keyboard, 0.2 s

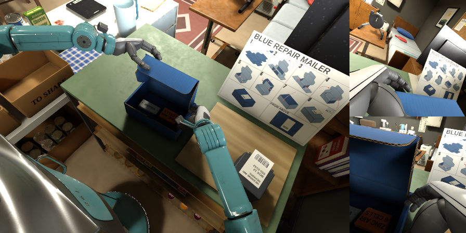R 100 628 353, -43 86 28, 57 2 82, 67, tips 19 4 125, 22 87 126, 4 85 125. L -32 495 499, 78 33 -54, -50 -20 -84, 54, tips 16 -12 124, 21 -81 125, 4 -81 125. Base. Camera 720, 8 86 50, 100 -9 0

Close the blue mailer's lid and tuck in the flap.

R> x21 thumb 0 2 -1 index 0 -1 0 middle 0 -1 0 L> a5 f24 s8 k3 j2 x1
